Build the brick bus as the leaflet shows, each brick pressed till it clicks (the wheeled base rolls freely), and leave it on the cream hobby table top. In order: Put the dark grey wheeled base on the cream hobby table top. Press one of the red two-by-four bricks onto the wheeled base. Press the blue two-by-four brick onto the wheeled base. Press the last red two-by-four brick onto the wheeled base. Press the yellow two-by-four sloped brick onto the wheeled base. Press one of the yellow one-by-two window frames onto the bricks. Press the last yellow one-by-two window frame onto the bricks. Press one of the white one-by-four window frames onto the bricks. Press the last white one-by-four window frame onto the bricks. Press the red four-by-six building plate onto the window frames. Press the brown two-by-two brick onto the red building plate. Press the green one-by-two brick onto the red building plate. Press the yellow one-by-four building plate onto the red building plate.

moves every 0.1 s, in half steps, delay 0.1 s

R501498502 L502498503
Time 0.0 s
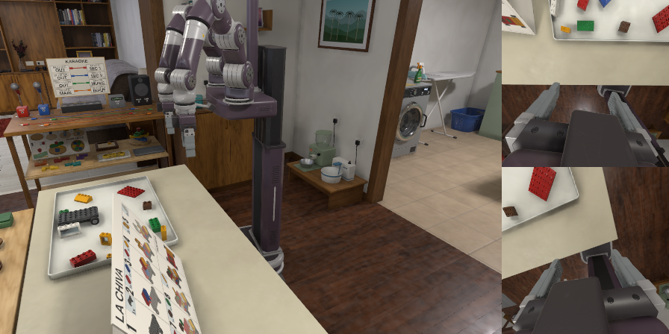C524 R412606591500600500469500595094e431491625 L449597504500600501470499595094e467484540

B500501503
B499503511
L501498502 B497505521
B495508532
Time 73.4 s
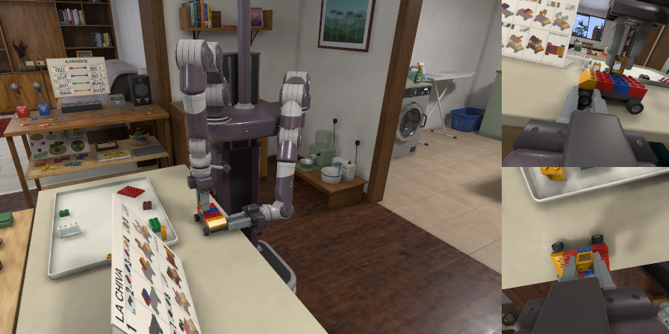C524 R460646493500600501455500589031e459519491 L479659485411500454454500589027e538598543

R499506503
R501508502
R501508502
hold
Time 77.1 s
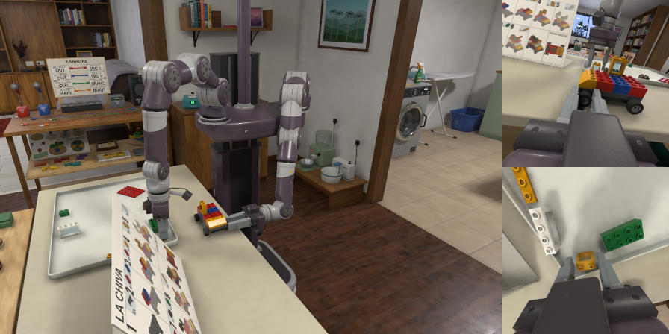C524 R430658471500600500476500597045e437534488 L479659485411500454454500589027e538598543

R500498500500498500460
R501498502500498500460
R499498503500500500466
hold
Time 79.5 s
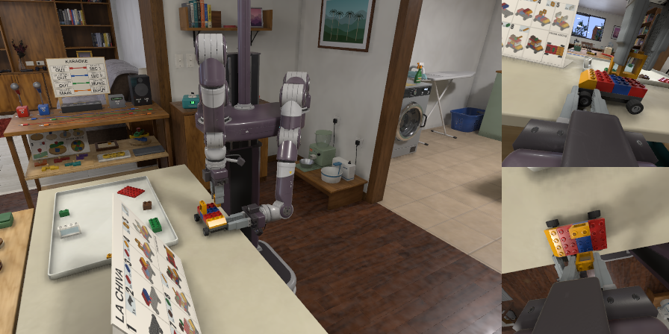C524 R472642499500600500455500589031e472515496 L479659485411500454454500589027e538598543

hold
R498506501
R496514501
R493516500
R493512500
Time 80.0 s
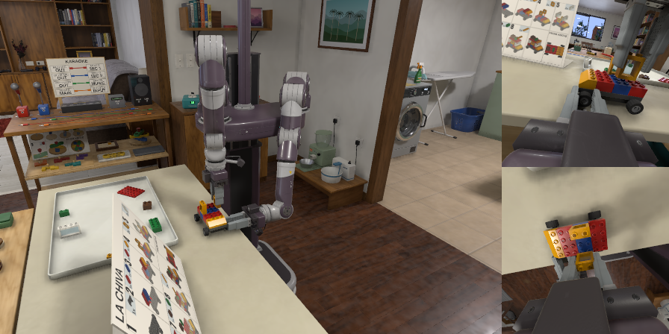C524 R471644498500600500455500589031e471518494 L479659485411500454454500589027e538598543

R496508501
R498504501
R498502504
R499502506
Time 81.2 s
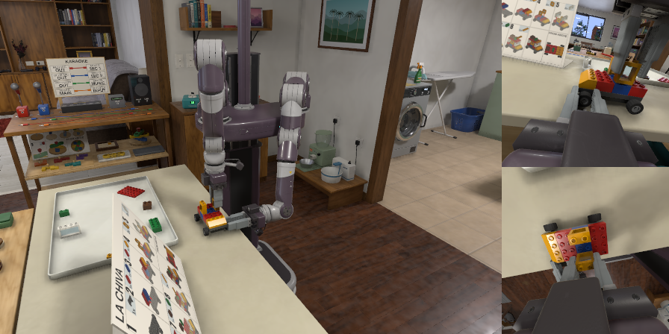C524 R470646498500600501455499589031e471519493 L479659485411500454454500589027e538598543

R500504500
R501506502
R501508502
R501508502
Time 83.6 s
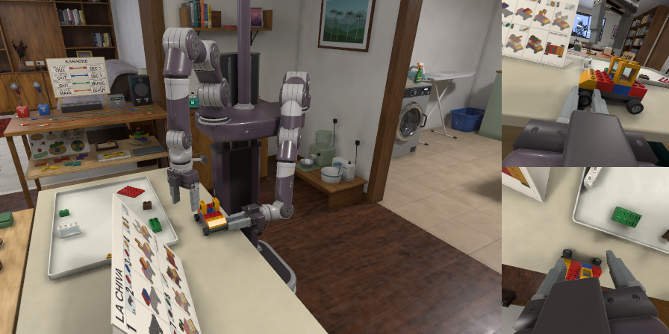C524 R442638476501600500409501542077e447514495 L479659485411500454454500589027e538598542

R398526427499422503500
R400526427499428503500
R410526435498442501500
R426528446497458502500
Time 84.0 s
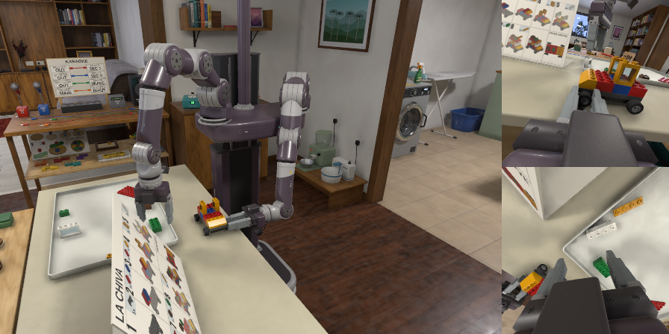C524 R422643461501600501400501493077e436525490 L479659485411500454454500589027e538598542

R451528466497476502500
R473526482
R491516494499498503500
hold
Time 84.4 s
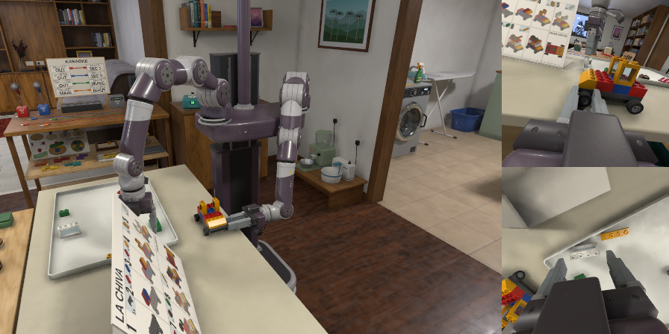C524 R415648456500600500402500482077e432532488 L479659485411500454454500589027e538598542

hold
hold
R502510503500498500500
R504520502
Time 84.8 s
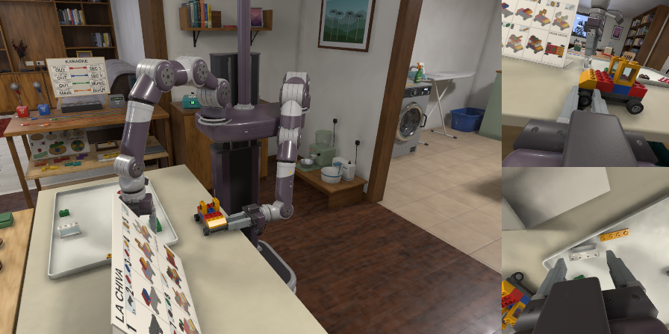C524 R416649456500600500402500482077e432533488 L479659485411500454454500589027e538598542

R506530501
R504534502
R502530503
R501522504
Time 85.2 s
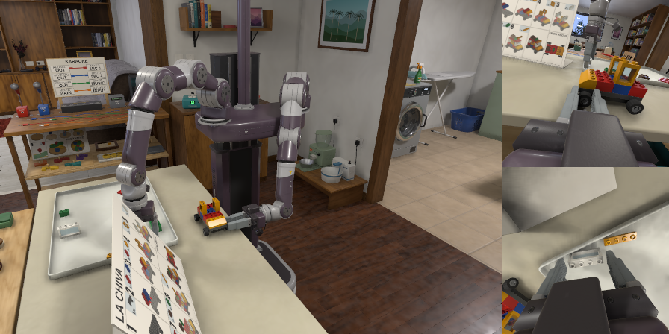C524 R416656456500600501402500481077e432539486 L479659485411500454454500589027e538598542

R501510502
R501504502
hold
hold
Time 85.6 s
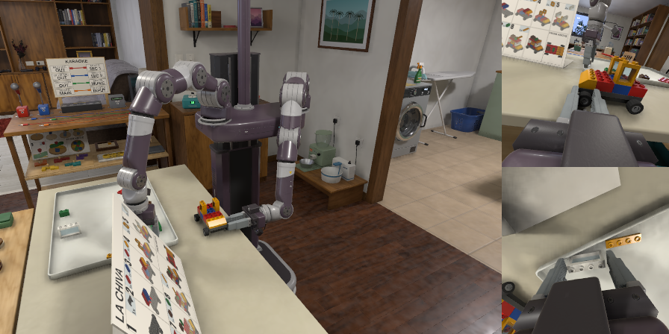C524 R416658456500600501402500481077e432540486 L479659485411500454454500589027e538598542

R499498503498500501460
R499498503498500501460
R501498502500500500460
R501498502500500500490
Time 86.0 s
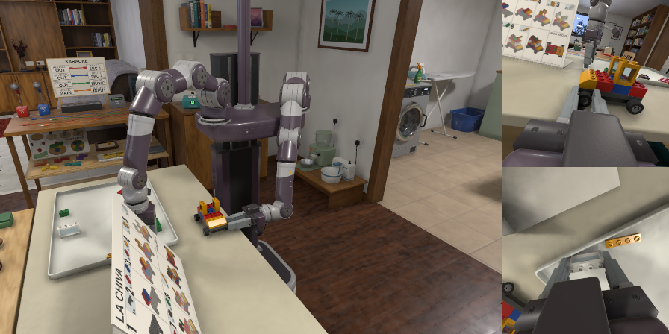C524 R416658456500600500402500481063e432540486 L479659485411500454454500589027e538598542

R501498502500500500490
R499498503500500500490
hold
R501498502
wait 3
R499478503
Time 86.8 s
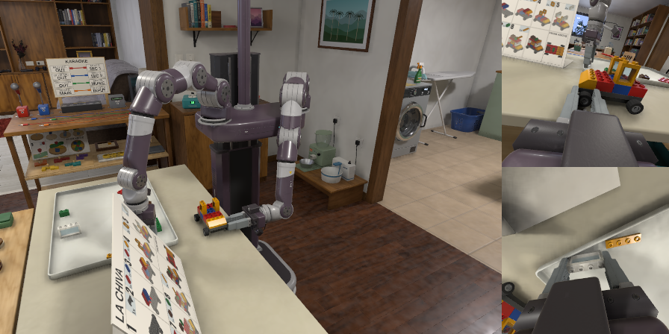C524 R416658456500600500402500481063e432540486 L479659485411500454454500589027e538598542

R502454503
R509426511499498498500
R522410526500496500500
R548418557500492500500
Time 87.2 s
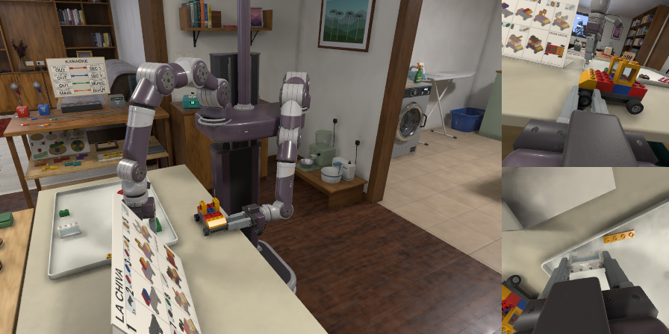C524 R417650456500600500402500481063e433532488 L479659485411500454454500589027e538598542

R572438586502488499500
R587454601503484498500
R590462606503480498500
R593468606502478499500
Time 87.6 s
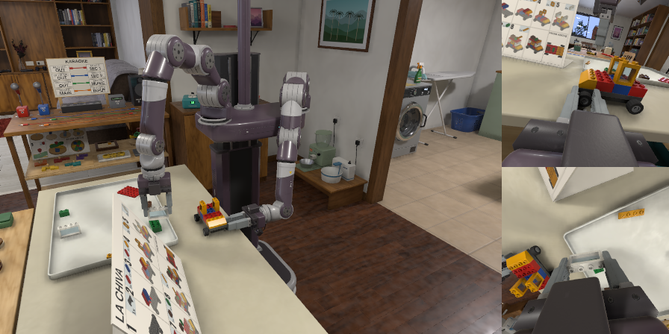C524 R432635474499600499404499472063e443511498 L479659485411500454454500589027e538598542

R592472609502480499500
R594482608502482499500
R590496606502484499500
R573526588502488499500
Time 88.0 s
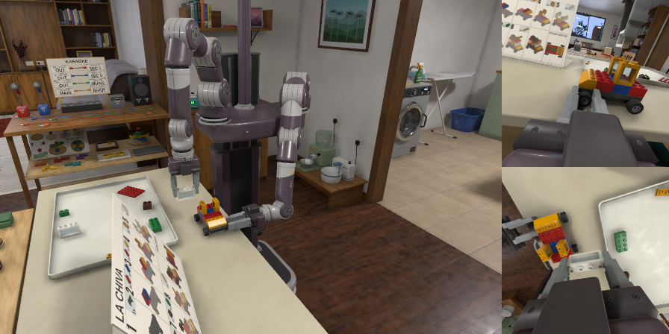C524 R449631493499600499408499460063e452505504 L479659485411500454454500589027e538598542

R551550565
R528556534
R512544514
R503524505
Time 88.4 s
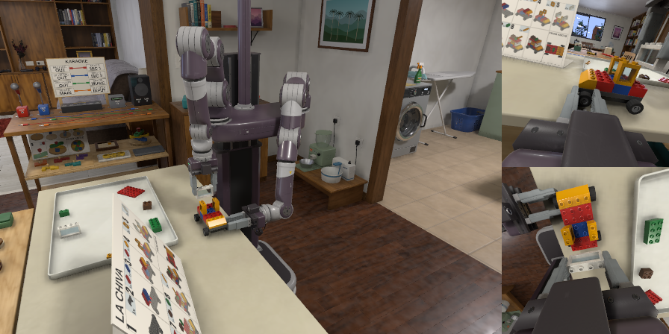C524 R460639506500600500411500455063e459512499 L479659485411500454454500589027e538598542

hold
hold
hold
hold
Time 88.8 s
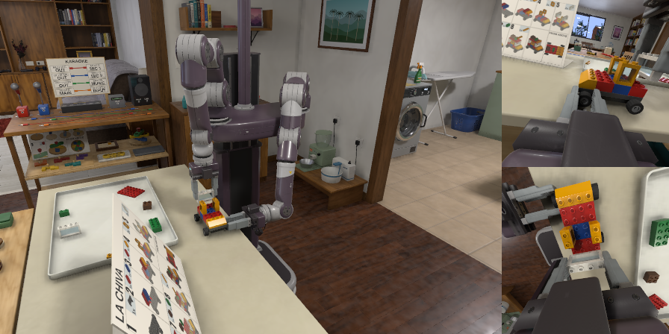C524 R460642506500600500411500455063e459516497 L479659485411500454454500589027e538598542

R501506497500498500500
R501514494
R501516494
R502512496
R502508496
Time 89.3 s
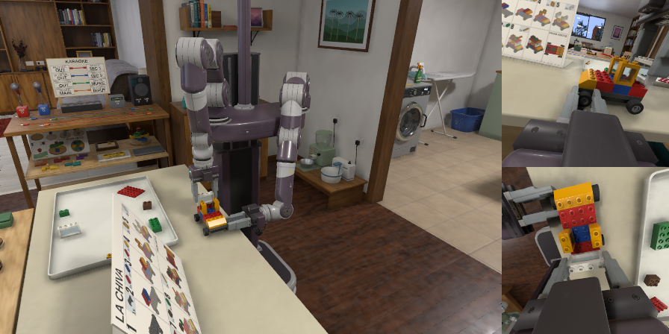C524 R460645505500600500411500455063e459519495 L479659485411500454454500589027e538598542

R502504499
hold
R497502499
R497502502
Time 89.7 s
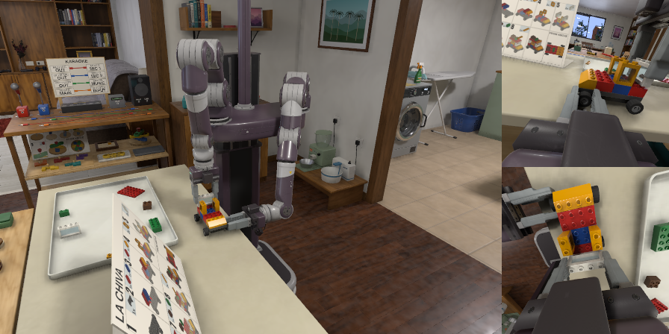C524 R460645504500600500411500455063e459519495 L479659485411500454454500589027e538598542

R499502506
hold
R502500506
R505500504501500502500
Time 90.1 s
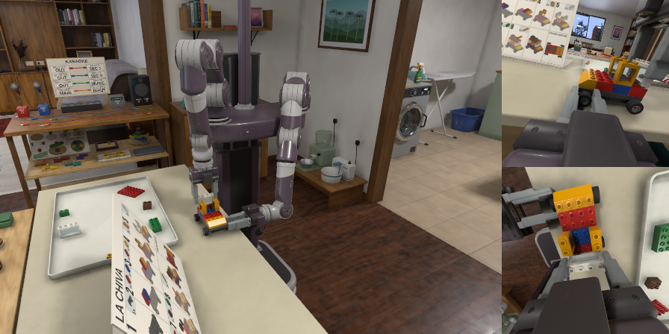C524 R460646504501600499411500454063e458520495 L479659486411500454454500589027e538598542

R507500503
R504502499
R502502499
R500504500
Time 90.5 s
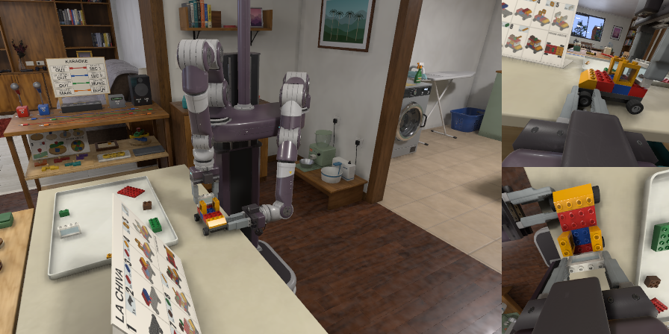C524 R460646504499600500411499455063e460519495 L479659486411500455455500589027e538598542

R499508503
R499512503
R499512503
R499510503
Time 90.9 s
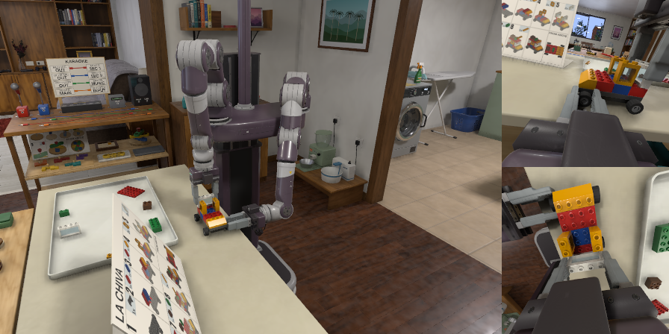C524 R460646504500600500411500454063e459520495 L479659485411500454454500589027e538598542

hold
hold
hold
hold
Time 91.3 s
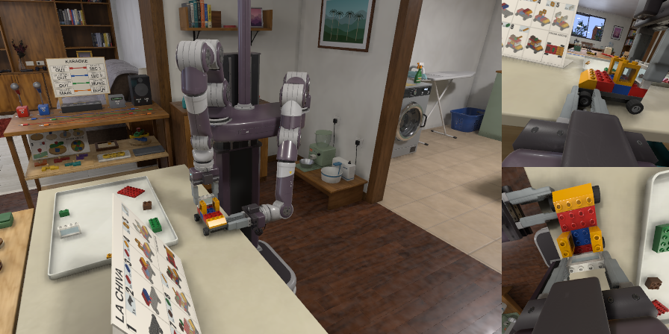C524 R460646504500600500411500454063e459520495 L479659486411500454454500589027e538598542

R501504502
R501500502500500500510
hold
hold
hold
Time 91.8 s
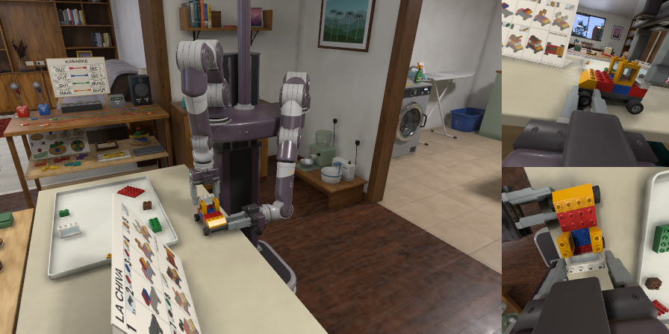C524 R460647504500600500411500454073e459521495 L479659486411500454454500589027e538598542

R499494503
R499478503
R496460501
R476446497500506500500
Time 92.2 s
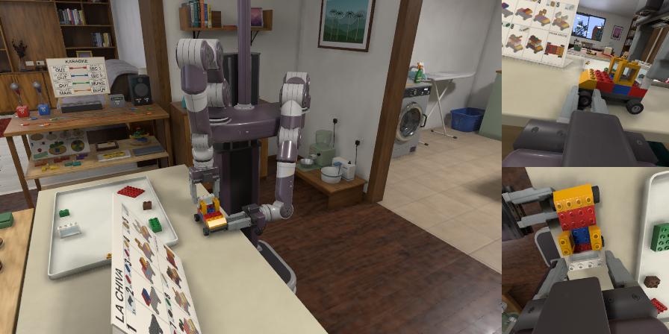C524 R460643504500600500411500454073e459516497 L479659485411500454454500589027e538598542

R448444491500516500500
R413462481500530500500
R387486475500544500460e407488519
R374500474501556502460e402504513
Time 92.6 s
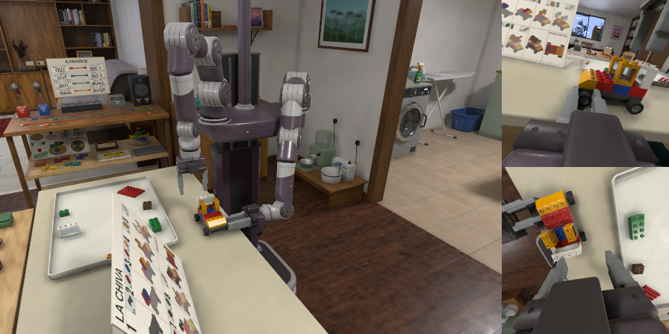C524 R444635501501600500404500472065e444508504 L479659485411500454454500589027e538598542

R371504473501562502464
R373506472501568502500
R372506475498572501500
R371506476499574503500
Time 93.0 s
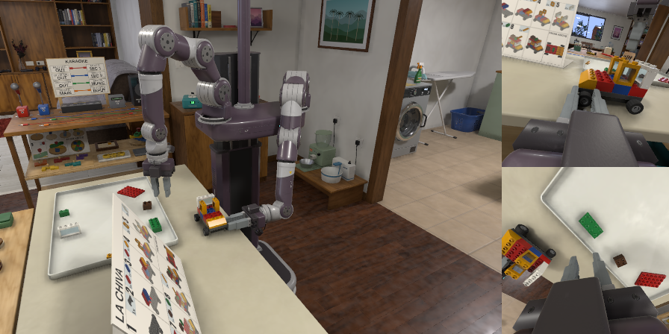C524 R421636495501600500401501513029e431510506 L479659485411500454454500589027e538598542

R370506474499574503500
R370508474499572503500
R370506474499570503500
R370506474501564502500
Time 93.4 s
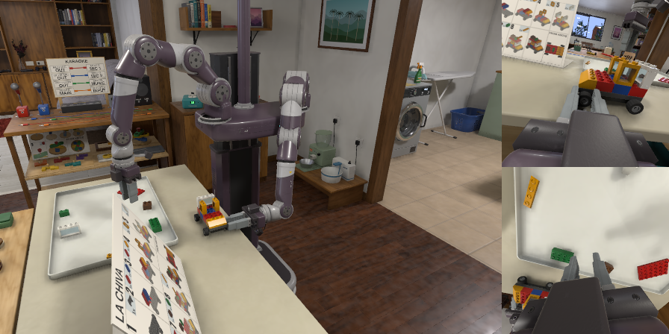C524 R394638490501600500420501560029e418517510 L479659485411500454454500589027e538598542

R372506475501558502500
R386510478499546503500
R407512480498532504500
R432516481497518507500
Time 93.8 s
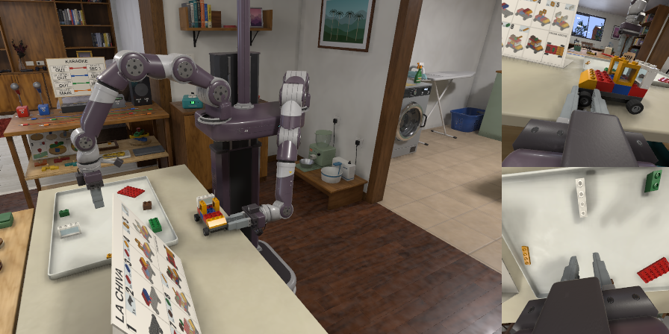C524 R368640484501600500449500586029e405531511 L479659485411500454454500589027e538598542

R449518479495510511500
R454518475493504512500
R455520472493500512500
R455520472493500512500
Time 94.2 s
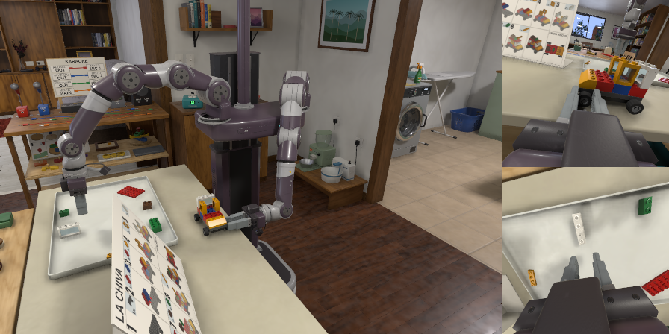C524 R357644478495600497452500588029e403540510 L479659485411500454454500589027e538598542

R457520476493500512500
R465516480495500511500
R476510485497500509500
R484506491497500507500
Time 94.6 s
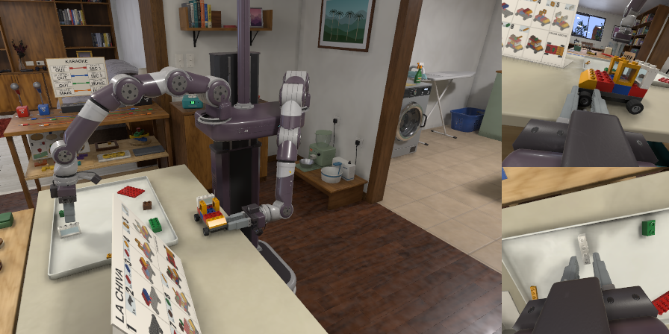C524 R350648474488599494453500588029e401547509 L479659485411500454454500589027e538598542

R491502494
R496500498
R500500500498500501500
hold
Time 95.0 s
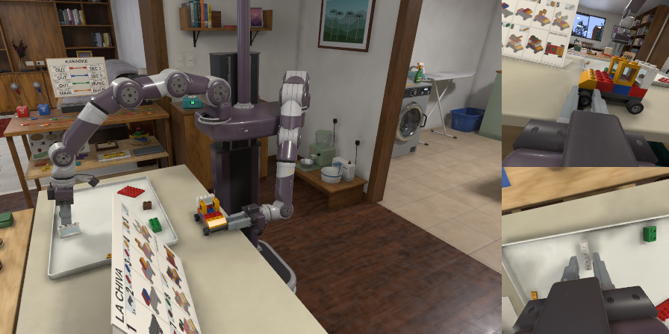C524 R349648473487599493453500588029e401549509 L479659485411500454454500589027e538598542

hold
R501504502500502500500
R504510502
R504520502500502500500
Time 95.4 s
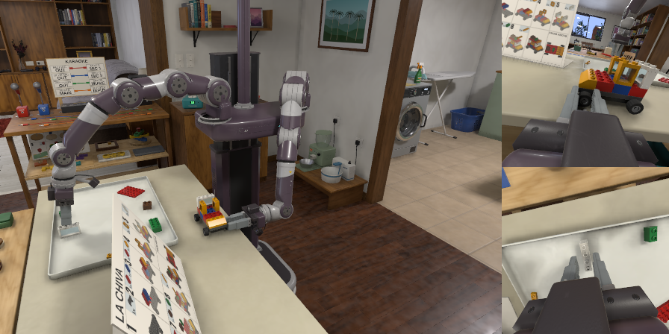C524 R349650473487599493453500588029e401550509 L479659485411500454454500589027e538598542

R503528501
R501530502
R501526502
R502518503
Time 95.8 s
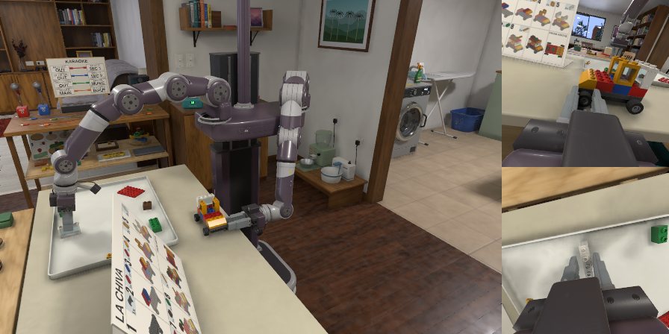C524 R349655473487599493454500589029e401554508 L479659485411500454454500589027e538598542

R501510502
hold
hold
hold
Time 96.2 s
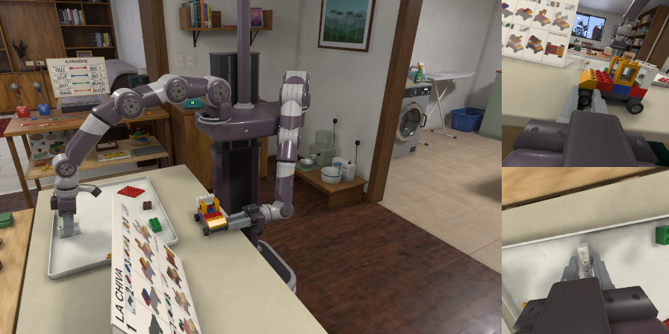C524 R349657473487599493454500589029e401557508 L479659485411500454454500589027e538598542

R504498502500500500471
hold
R501498502
hold
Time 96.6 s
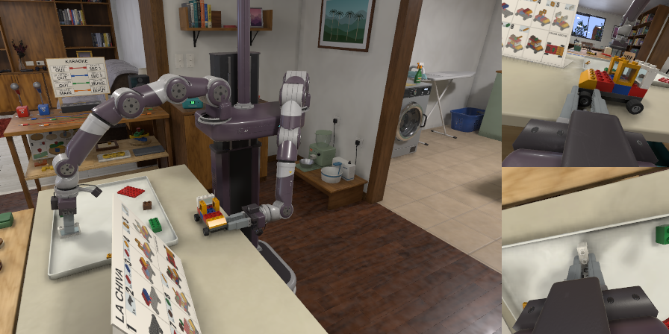C524 R349657473487599493454500589015e401557508 L479659485411500454454500589027e538598542

hold
hold
R507496503
R514494503
R519494504
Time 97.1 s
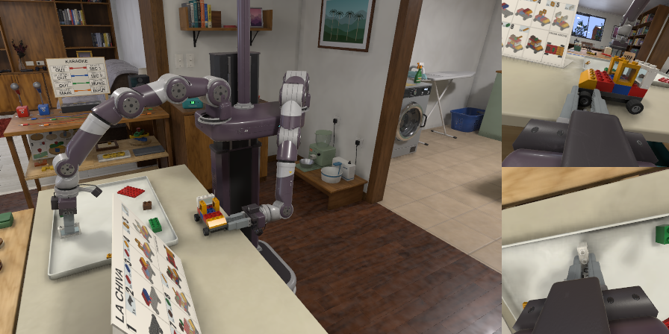C524 R350657473487599493454500589015e401557508 L479659485411500454454500589027e538598542

R521496505
R522496504
R522498504
R522498504
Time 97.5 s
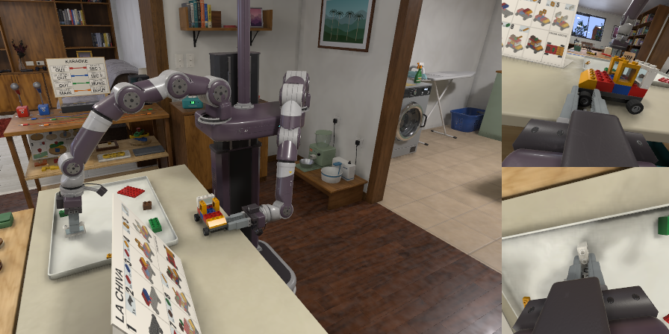C524 R354657474487599493454500589015e402553508 L479659485411500454454500589027e538598542

R522498504
R519500504
R515502504
hold
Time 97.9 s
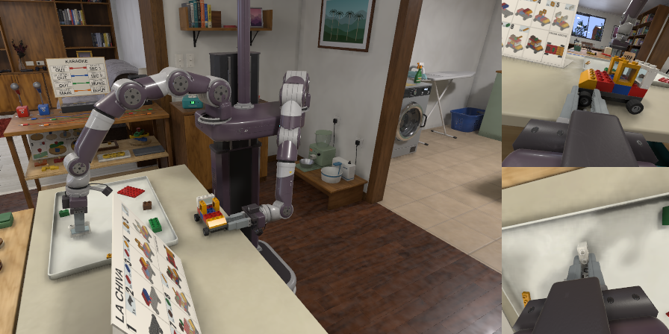C524 R358657474487599493454500589015e403549507 L479659485411500454454500589027e538598542

R504498502500500500515
hold
hold
hold
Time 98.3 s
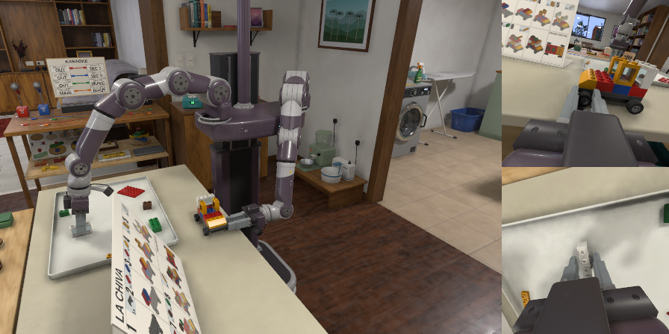C524 R358657474487599493454500589030e404549507 L479659485411500454454500589027e538598542

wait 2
R501480502
R501466502500498500500
R500464500500488500500
R501472502504476499540
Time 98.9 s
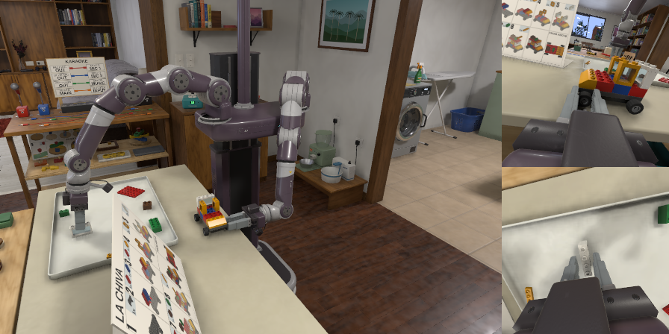C524 R358652474487599493451500587030e404545507 L479659485411500454454500589027e538598542

R501482502509452499540
R504490502511432498539
R502494503512422497500
R502494503511420498500
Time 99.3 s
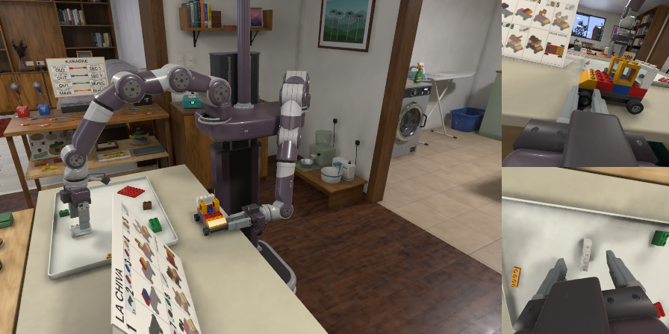C524 R358650474491599495419495558077e404544507 L479659485411500454454500589027e538598542

R504494502509418496500
R504494502509418496500
R501494502509418496500
R501494502507418496500
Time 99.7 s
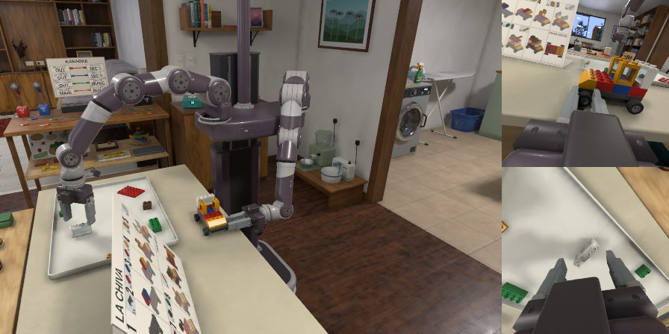C524 R359649475496600498400496503077e403546507 L479659485411500454454500589027e538598542

R501494502506420494500
R498494501504426495500
R501496502502452496500
hold
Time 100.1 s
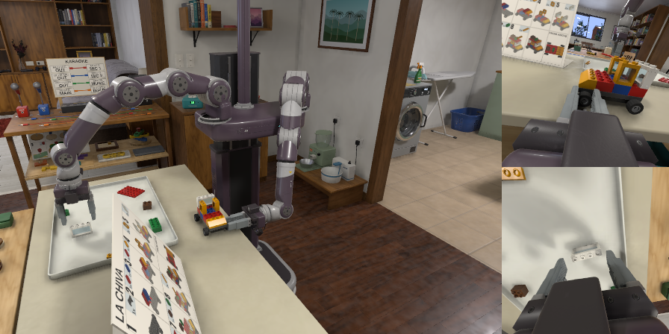C524 R359648474500600500411500455077e403548507 L479659485411500454454500589027e538598542

hold
hold
R501498502500500500500
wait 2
R499518503
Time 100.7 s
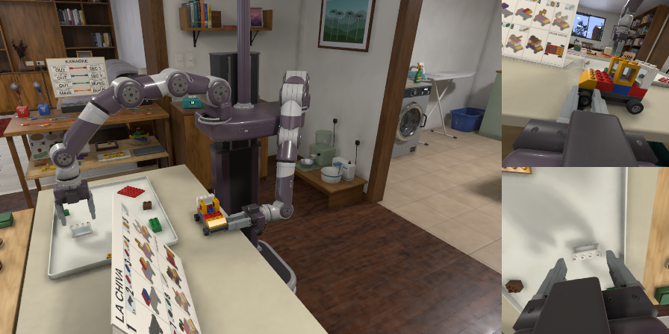C524 R359648474500600500411500454077e403548507 L479659485411500454454500589027e538598542

R499536503
R499544503500502500500
R501536502
R501522502
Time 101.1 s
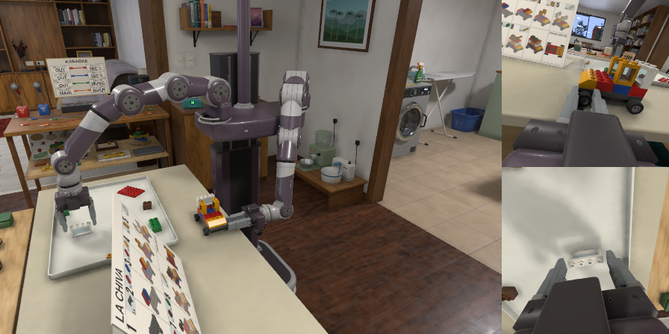C524 R358656475501600500411501454077e402556507 L479659485411500454454500589027e538598542

R501508502
hold
hold
hold
R501498502500500500460
